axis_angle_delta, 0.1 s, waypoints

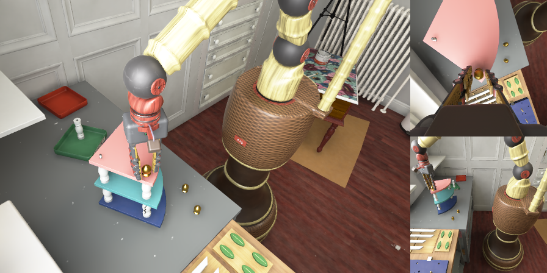R 700 -1 1034, 0 0 -100, -91 42 0, 34. Base. Camera 994 368 1628, -59 -41 -70, -67 73 14

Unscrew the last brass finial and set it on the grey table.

position: 0.0 0.0 0.0; rotation: 0.00 0.00 -1.00 32.4
